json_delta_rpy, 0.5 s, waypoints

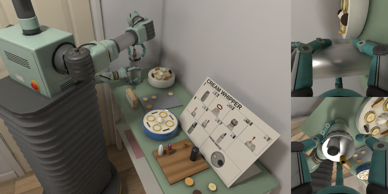R 605 -77 199, 0 0 -100, -21 -98 0, 85, tips 0 -51 146, 44 25 147, -44 25 147. L 598 -98 88, 87 -49 -10, -32 -40 -86, 78, tips 0 44 146, 31 -11 145, -55 -35 146. Base. Camera -393 -762 813, 67 40 -62, 52 -85 1

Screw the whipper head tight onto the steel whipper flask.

{"right": {"position": {"x": 0.0, "y": 0.1, "z": 0.2}, "rotation": {"roll": 0.1, "pitch": 0.1, "yaw": 62.8}, "thumb": {"thumb_x": 0.0, "thumb_y": -0.2, "thumb_z": 0.0}, "index": {"index_x": 0.0, "index_y": -0.1, "index_z": 0.1}, "middle": {"middle_x": -0.4, "middle_y": 0.6, "middle_z": 0.0}}, "left": {"position": {"x": -0.2, "y": 1.1, "z": -0.8}, "rotation": {"roll": -0.1, "pitch": -0.2, "yaw": 0.1}, "grip": 0.45, "thumb": {"thumb_x": -1.0, "thumb_y": -13.8, "thumb_z": -2.9}, "index": {"index_x": -29.0, "index_y": -2.0, "index_z": -11.0}, "middle": {"middle_x": 45.0, "middle_y": 29.0, "middle_z": -8.1}}, "base": {"forward": 0.1, "left": 0.1, "turn_left": 0.0}}
